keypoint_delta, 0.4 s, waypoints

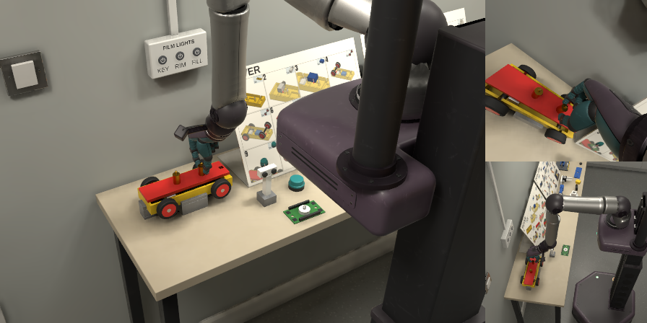R -103 792 1112, 0 100 0, -51 0 86, 10, tips 14 30 124, 17 66 126, 6 44 69, -10 42 62, -22 40 56. Base. Camera 884, 0 57 82, 100 1 0

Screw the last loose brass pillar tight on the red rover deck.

R500500501495500508505500491t493513499i509488498m500500499r500500499l500500500 B500500500
